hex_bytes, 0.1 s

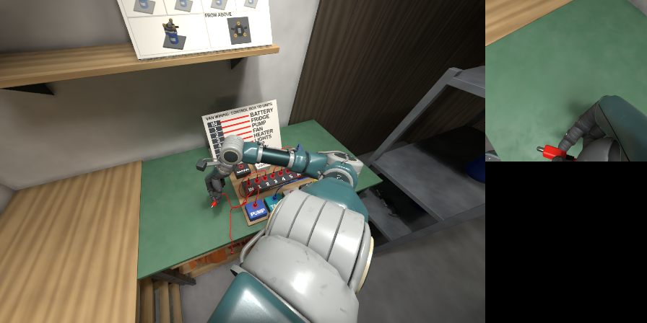R -99 550 287, 7 82 -56, -70 45 56, 0, tips 16 38 123, 16 59 125, 7 45 63, -10 43 56, -22 42 51. Base. Head -54 49. Camera 1521, 0 76 65, 100 0 0

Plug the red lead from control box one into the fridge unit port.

7947937D98857B573FFFF7EA7998347E686784080180F7F1800800800800800800800800800800800
